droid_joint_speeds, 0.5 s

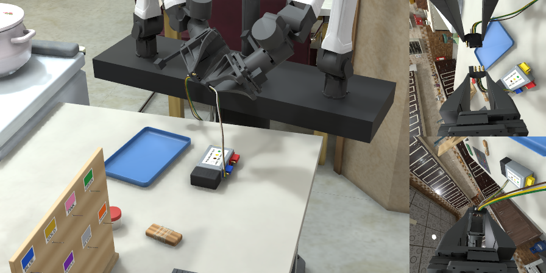R joints 63 4 146 -51 116 -51, 343 26 183, 79 59 -13, -43 40 -81, 32. L joints 14 -9 133 7 60 74, 379 96 192, 51 -65 -57, -45 36 -82, 32. Camera 1589 725 889, -75 -41 -53, -47 88 -2

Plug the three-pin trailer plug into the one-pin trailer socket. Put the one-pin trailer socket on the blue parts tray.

[0.00, 0.10, -0.03, -0.11, 0.00, -0.10, 0.71, 0.07, -0.02, 0.09, -0.18, 0.05, 0.03, 0.71]
